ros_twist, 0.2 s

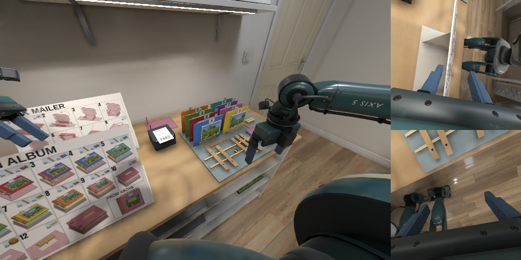R 302 -333 198, 0 0 -100, 0 -100 0, 110. L 484 271 297, -33 -52 -78, -90 -6 42, 50. Base. Camera 111 -30 512, 75 -27 -61, -34 -94 0

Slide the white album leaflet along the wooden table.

right_twist: {linear: {x: 0.000, y: 0.000, z: 0.000}, angular: {x: 0.00, y: 0.00, z: 0.00}}
right_gripper: {position: 0.110}
left_twist: {linear: {x: 0.005, y: 0.054, z: -0.070}, angular: {x: -0.05, y: 0.17, z: 0.38}}
left_gripper: {position: 0.050}
cmd_vel: {linear: {x: 0.000, y: 0.000}, angular: {z: 0.00}}
